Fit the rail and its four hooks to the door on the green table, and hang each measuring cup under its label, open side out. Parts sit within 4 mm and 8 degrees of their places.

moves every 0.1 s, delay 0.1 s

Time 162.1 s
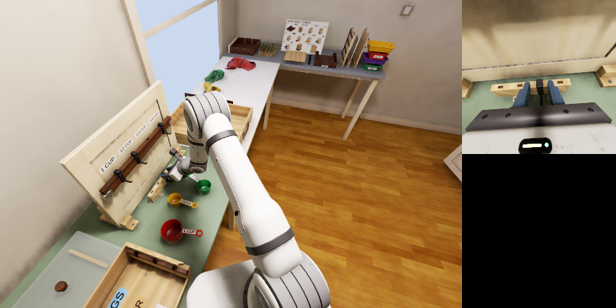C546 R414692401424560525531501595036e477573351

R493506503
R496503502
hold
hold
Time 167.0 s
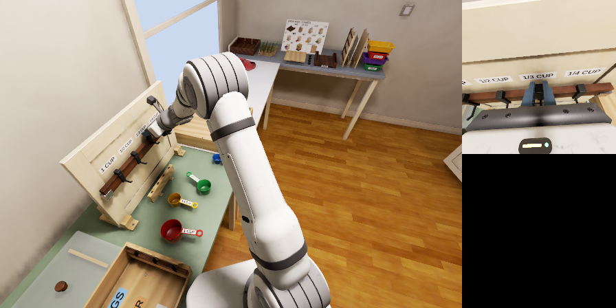C546 R405636411424559525532500595015e485543332

R499503500
R500504500
R500505500
R500506500
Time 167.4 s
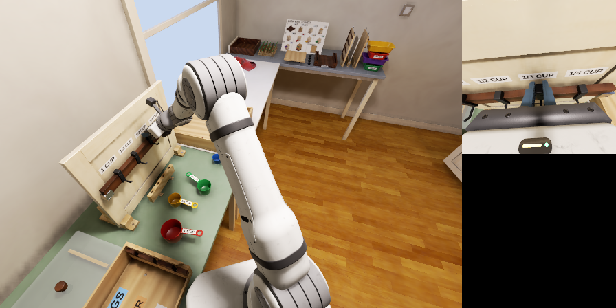C546 R404638411423559525532500595015e485544333

R500506499
R500506499
R500506500
R501505500
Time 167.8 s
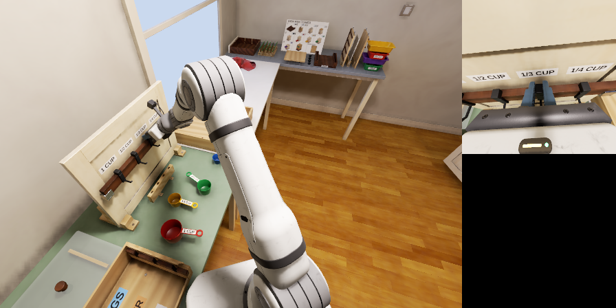C546 R404641411424559525532500595015e484545334

R501505500
R500505499
R500506500
R500506500
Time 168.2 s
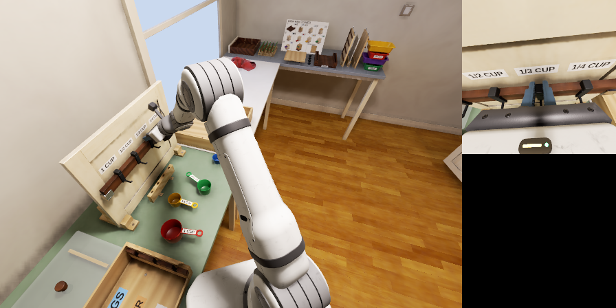C546 R404642411423559525531500595015e484546335

R501506500500500499500
R500500500
hold
hold
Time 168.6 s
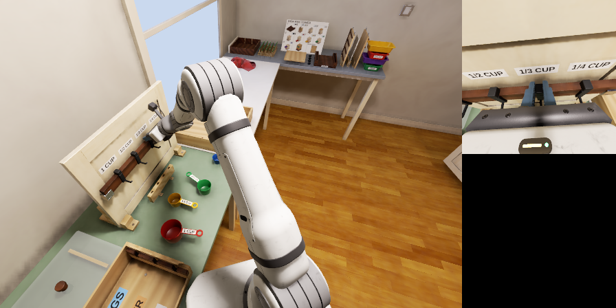C546 R404642411424560525531500595015e484546335

hold
hold
hold
R501500499500500500521
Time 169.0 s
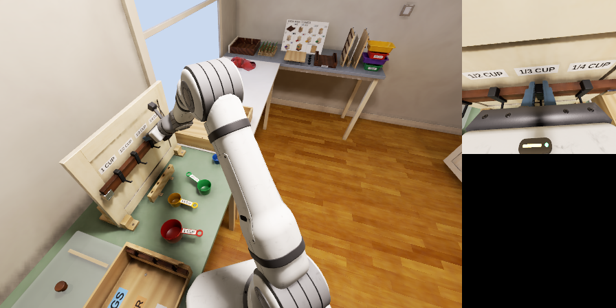C546 R404642411424560525531500595015e484546335

R502499499
R504498499
R509497498
R520497494
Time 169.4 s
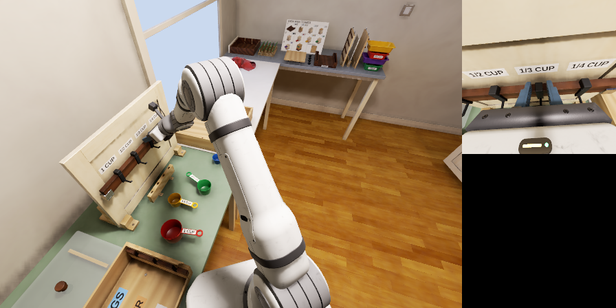C546 R406642410424560525531500595036e485545334

R532498489500499500508
R542502484501497499500
R545507478504494496500
R538513471509486490500
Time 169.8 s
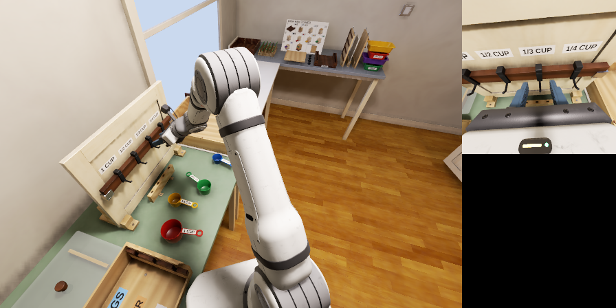C546 R422643404424561524527497596044e493539331

R528517466515477484500
R519519462519469480500
R515521460521464479500
R514521460521461479500
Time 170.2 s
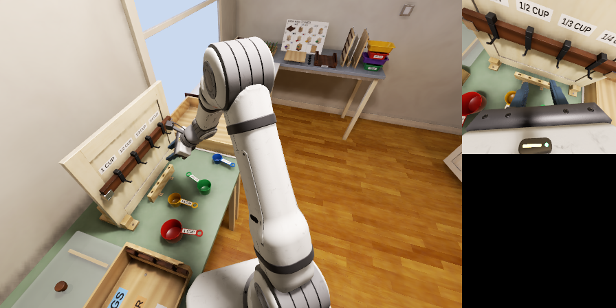C546 R432651388435575512482470594044e495535327

R513520461520459480500
R513519462519458482500
R514520462518457483500
R514519462517456484500
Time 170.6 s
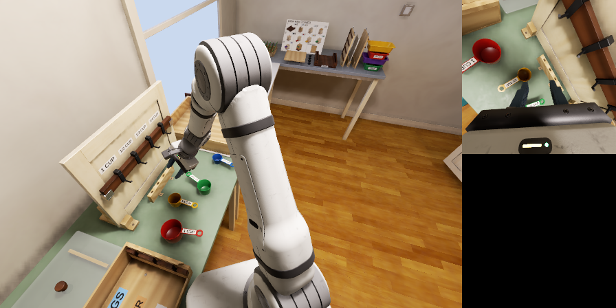C546 R437659372454589501425461553044e492533322

R514518463516455485500
R514518464514454487500
R514518464513453488500
R513518465512452488500
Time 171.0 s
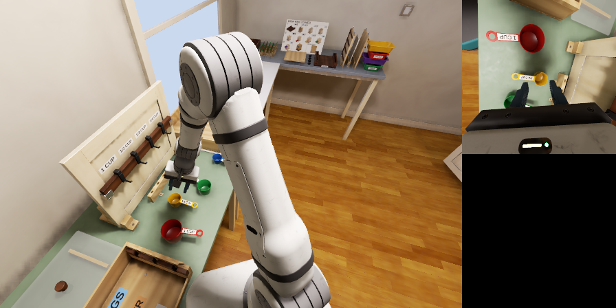C546 R443667357474596497405474485044e487531317

R513517465511451489500
R513516466509450490500
R513516467507450490500
R512518469505452491500
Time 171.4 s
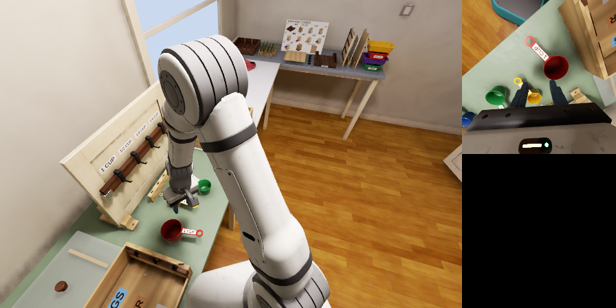C546 R448674342491600498439493421044e481532313

R510519472504456493500
R508520479502468495500
R505520487501480497500
R502516494500491498500
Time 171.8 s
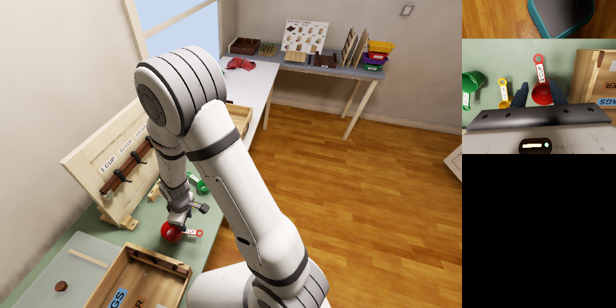C546 R451682333500600500483500401044e474535313

R500510498
R500504500500500500500
hold
hold
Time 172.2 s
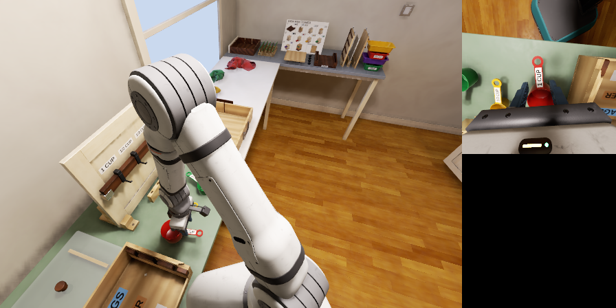C546 R451685332500600500486500401044e472537314

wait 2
R500502500
R500506500
R500514500
R500521500
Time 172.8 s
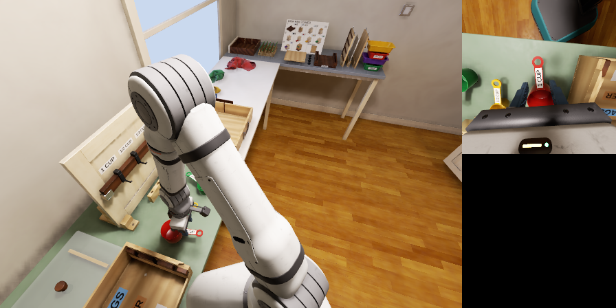C546 R452687332500600500486500401044e470539315

R499524500
R499523500501500501500
R500517499
R500509499
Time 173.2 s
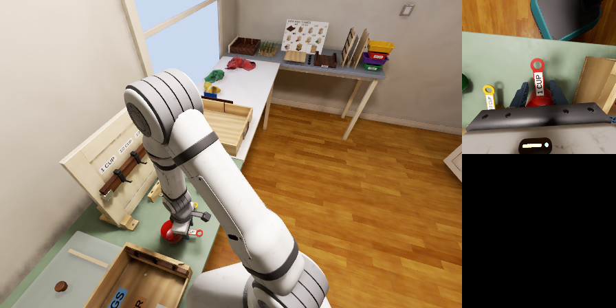C546 R451697332500600500486500401044e465547320

R500503500
hold
hold
R500500500500499500471
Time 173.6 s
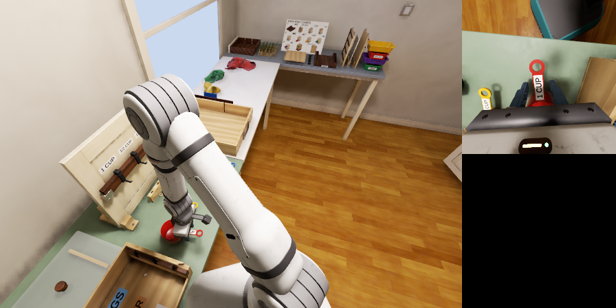C546 R451698332500600500486500401044e464548321

hold
hold
hold
hold
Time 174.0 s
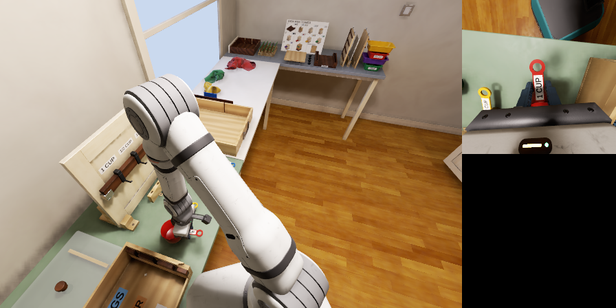C546 R451698332500600500487500401020e464548321

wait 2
R500500500500501500494
hold
R500500500500500500500
hold
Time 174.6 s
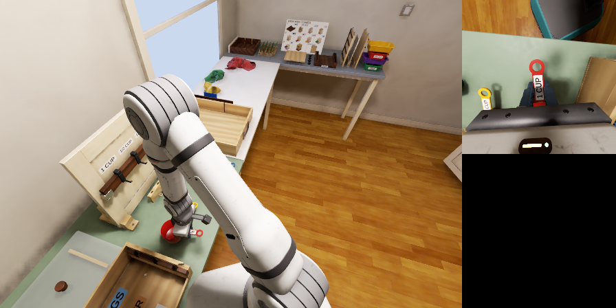C546 R451698332500600500486500401019e464548321

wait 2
R500498499
R500495499
R499487500499502500500
R498480501498506500500
R495477503497517501500
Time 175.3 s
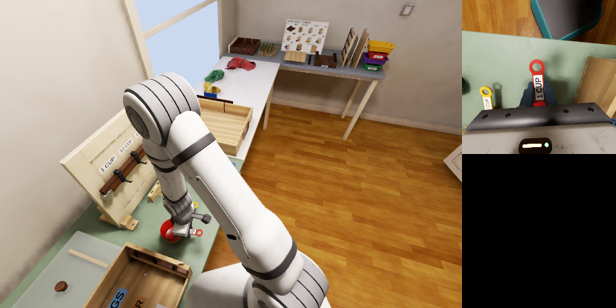C546 R451694332500600500484500401019e467544318

R492478505495529501500
R488482507491539502500
R484487507487544503500
R482489507485546505500
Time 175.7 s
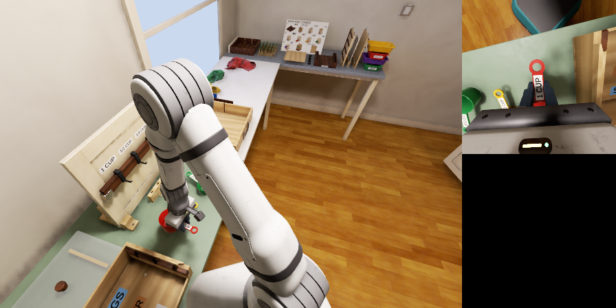C546 R447686335496599491442490419019e473540319

R481489507484546506500
R481488508483545507500
R482488508481543508500
R481487509481542509500
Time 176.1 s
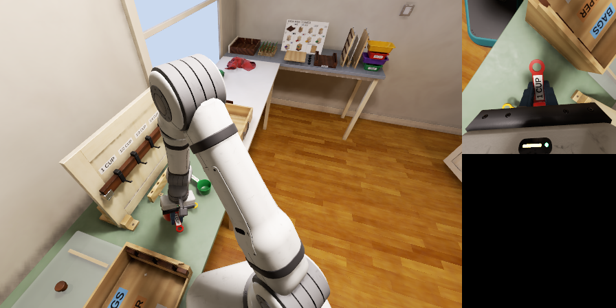C546 R439681338476594476407470477019e478541324

R481487509480541509500
R481487510479540509500
R481487511479539510500
R481486512479539511500
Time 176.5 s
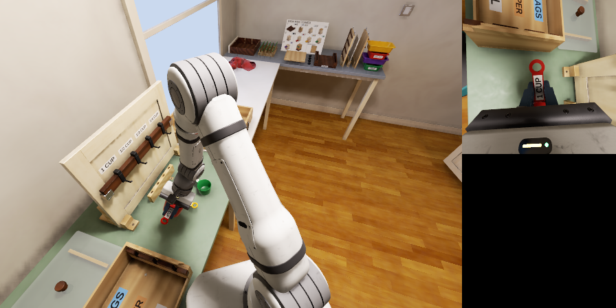C546 R432676342448581473418462543019e482542329

R481486513479538512500
R481485514480538513500
R481485516480537513500
R481485517481536514500
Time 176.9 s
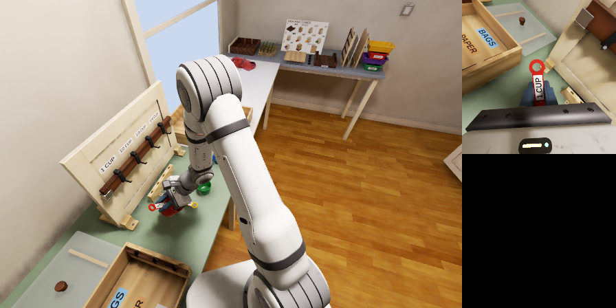C546 R424670347423563487462472588019e482544332

R481485518483536514500
R482486519485534514500
R482487518488530513500
R482491516492521509500
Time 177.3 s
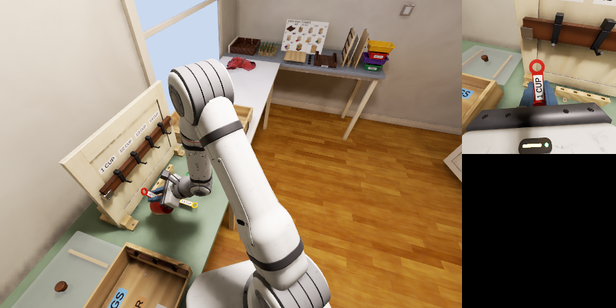C546 R416664355413546516515493599019e476546330

R482494512496513506500
R486497507
R492499503500502501500
hold
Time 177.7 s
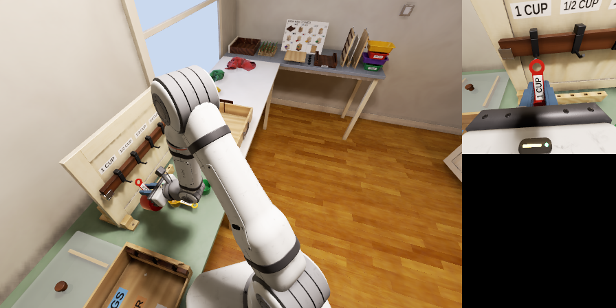C546 R409662359413540528531500595019e472547328

hold
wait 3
R498500500
R496500500
R492502500
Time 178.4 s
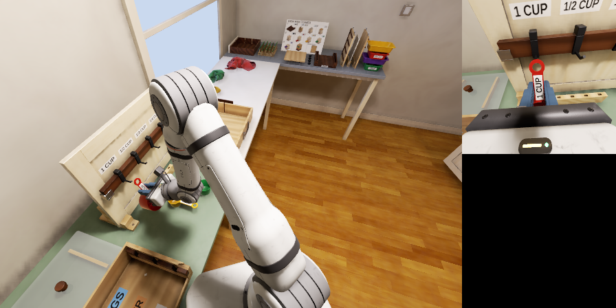C546 R408663359413540529531500595019e471548328

R489503501500500501500
R488504502500500502500
R488504502500500502500
R489504502501500503500
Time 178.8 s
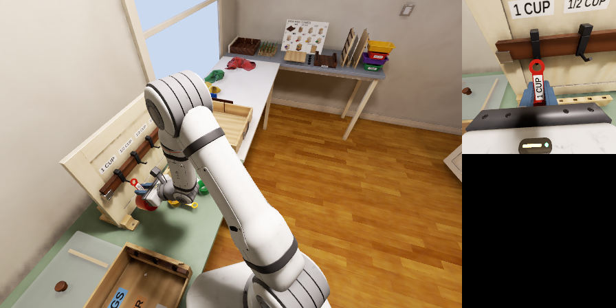C546 R404664360412539529531500595019e468550328

R491505502502500505500
R491504503502501506500
R491503504502502507500
R492502503503502507500
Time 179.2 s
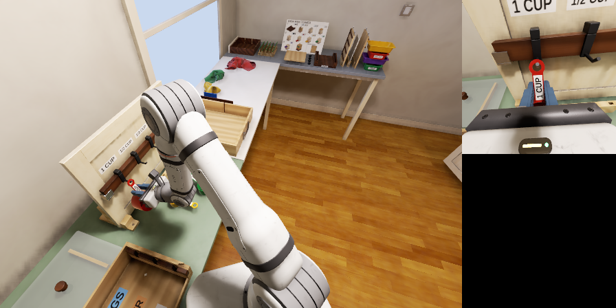C546 R399666361410532530532500595019e464556330

R494501502503502507500
R496501501502501505500
R498502500501501503500
R499502500
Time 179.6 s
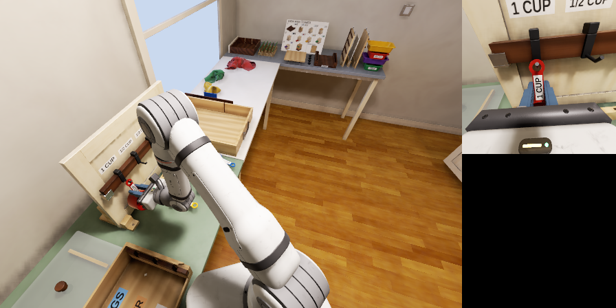C546 R397667362409523533534500594019e461561332

hold
R500501500
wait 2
R500501500500500500525
R501501499
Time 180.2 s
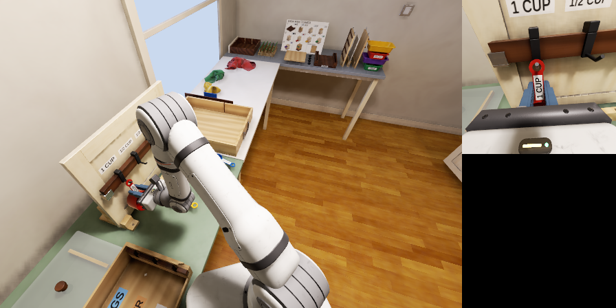C546 R397667362409522534535500594019e460562332

R503501499
R506499498
R514497495
R524497494499500499500
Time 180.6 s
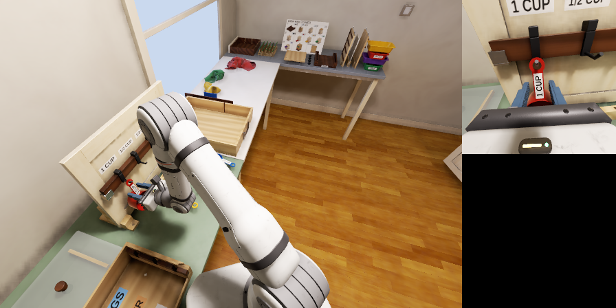C546 R398667362409522534535500594044e461562332

R534499498498501496500
R540503504496503493500
R543510517492505487500
R543516529489507481500
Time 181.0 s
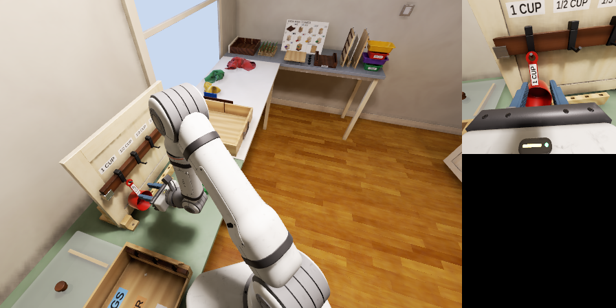C546 R414668362412531535537502593044e471556336

R544518537486509477500
R544519540485509475500
R544519539485509475500
R543518537485509475500
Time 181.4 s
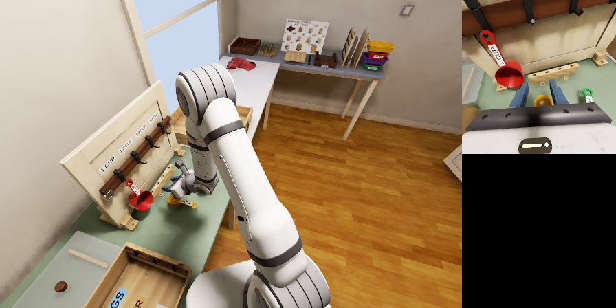C546 R432676377432564535549506587044e485547337

R540515534487509477500
R535512530490508480500
R527511524493506485500
R519511518495505489500
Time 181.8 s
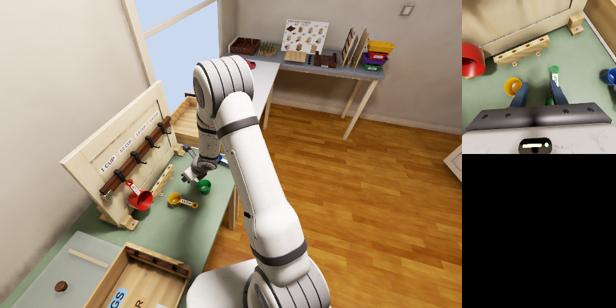C546 R448681391458586528561503579044e489547338

R511514512497503493500
R504516508499502496500
R500513504
R499508501
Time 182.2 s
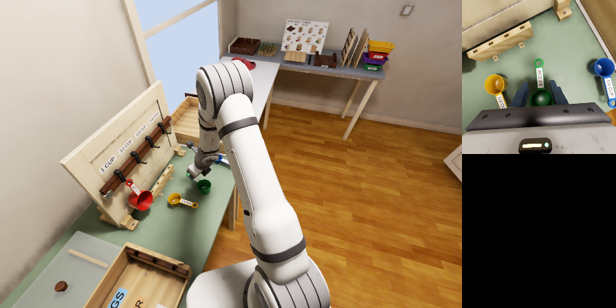C546 R453688396468591527564500577044e488551342

hold
hold
R499500500
hold
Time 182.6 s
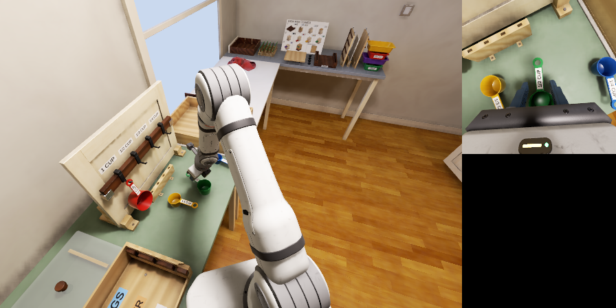C546 R452689396468591527564500577044e488552342

R500500500
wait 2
R499502500
R498505501
R496512503
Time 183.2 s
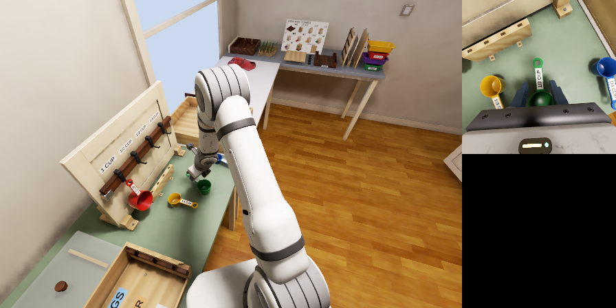C546 R452690396468591527564500577044e487553343

R494519506
R493523506
R493522506
R496515504501500500500
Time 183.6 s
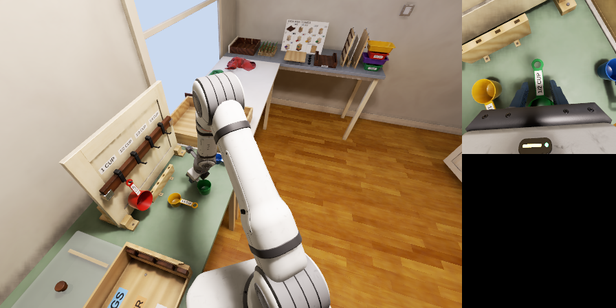C546 R450698398468591527564500577044e484560347

R498508502
hold
hold
hold
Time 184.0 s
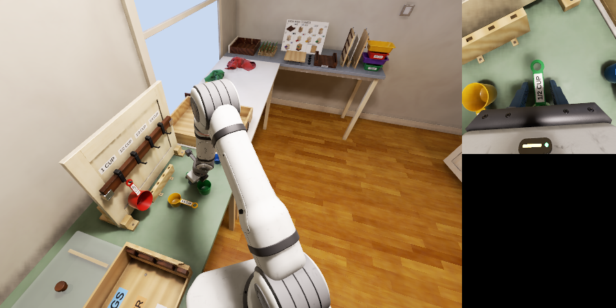C546 R449701399468591527564500577044e483562348

R500500500500500500471
hold
hold
hold
hold
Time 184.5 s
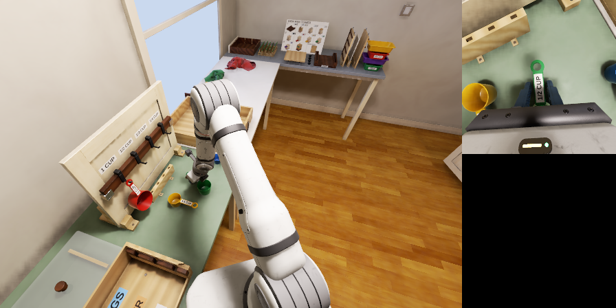C546 R449701399468591527564500577023e483563349

hold
hold
R500499500500500500494
hold
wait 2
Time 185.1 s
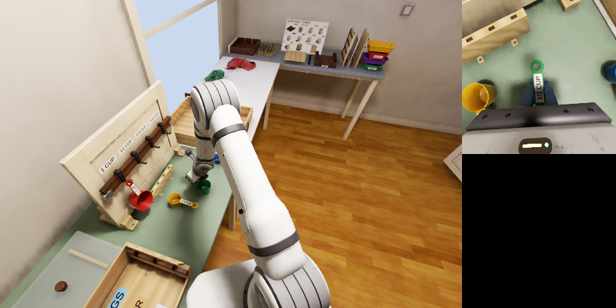C546 R448701399468591527564500577019e483562348

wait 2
R500498500
R500496500
R500488499
R499481498500500501500
R496477496501499504500
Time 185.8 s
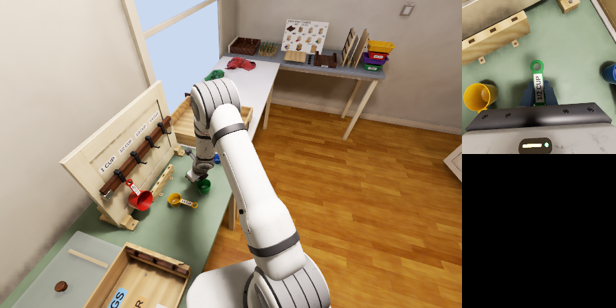C546 R448699399468591527564500577019e484561347

R492478493503497508500
R486479490506495514500
R481479488509494518500
R478476488513493522500
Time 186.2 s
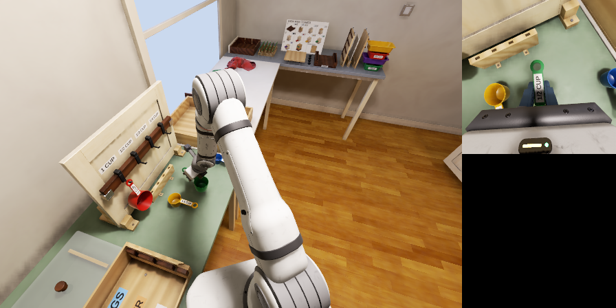C546 R444688396453583531560504580019e487554344

R476473486515492525500
R476471485516491527500
R476470483515491527500
R476469481515491528500
